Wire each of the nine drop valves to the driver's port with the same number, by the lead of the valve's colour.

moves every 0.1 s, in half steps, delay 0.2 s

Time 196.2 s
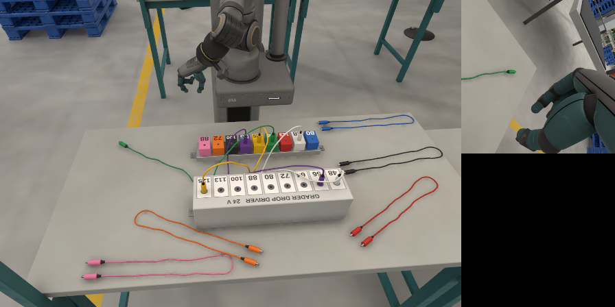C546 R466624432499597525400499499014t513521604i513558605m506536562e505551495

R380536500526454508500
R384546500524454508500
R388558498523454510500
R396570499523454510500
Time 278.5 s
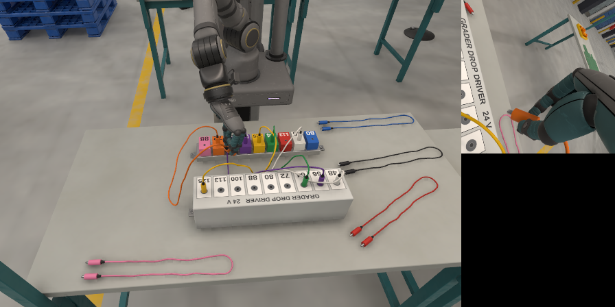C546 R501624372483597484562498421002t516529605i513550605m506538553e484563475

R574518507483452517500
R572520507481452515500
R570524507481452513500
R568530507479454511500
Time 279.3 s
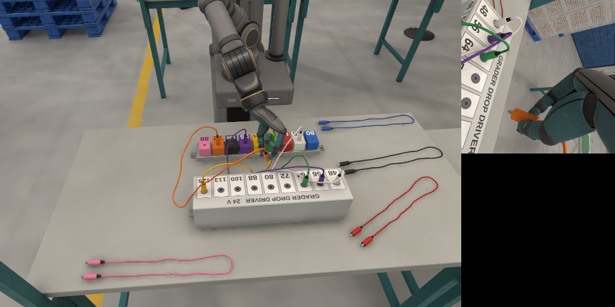C546 R521630373482589458591499458002t516529605i513550605m506538553e481566473

R548554505476452504500
R542560505476452502500
R536562504476454502500
R528564504482464501500
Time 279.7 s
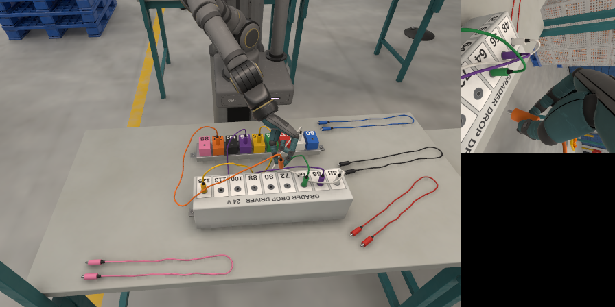C546 R530637374491582444599499483002t516529605i513550605m506538553e476573469

R520560503488476501500
R512544503494486500500
hold
R502510500
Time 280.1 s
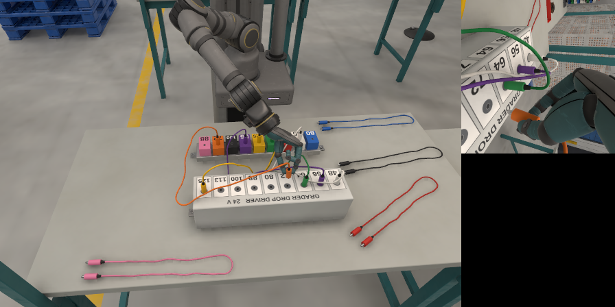C546 R536647374503576435600500504002t516529605i513550605m506538553e469584464

R500502500500500500500
hold
hold
R496506500498500502500
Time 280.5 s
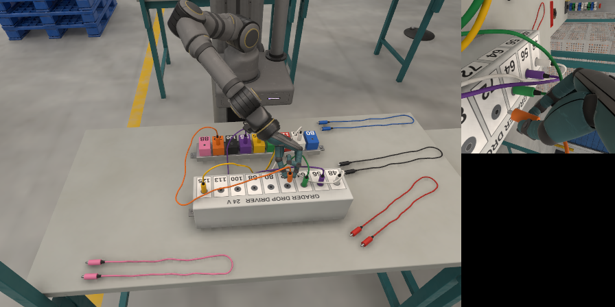C546 R537650374505575434600500507002t516529605i513550605m506538553e468587463

R492510497498500504500
R492514497
R494514498
R498512500
R500510500
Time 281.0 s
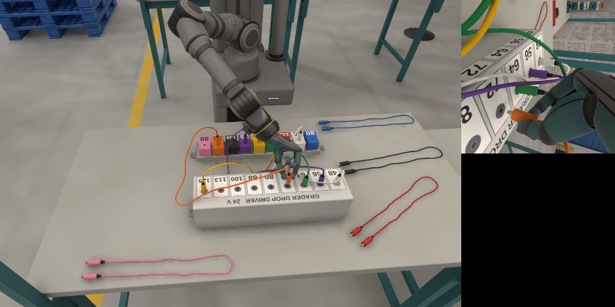C546 R536651374504574433600501507002t516529605i513550605m506538553e468587463

R500508500
R500508500
hold
hold
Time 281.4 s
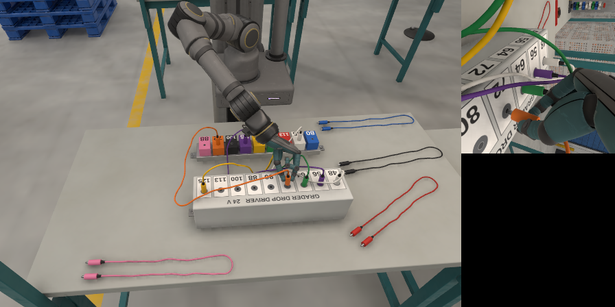C546 R536653374504574433600502507002t516529605i513550605m506538553e468588462

hold
R500504500
R502506500
R504508502
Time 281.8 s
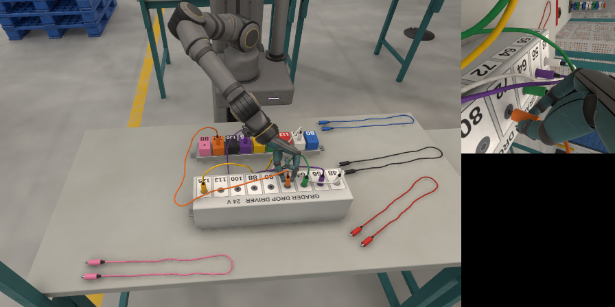C546 R536654374504574433600502507002t516529605i513550605m506538553e468588462

R504508502t499515495i502486495
R502510500t500517493i503483493
R502512500t501520492i503481492
Rt502522490i504478490
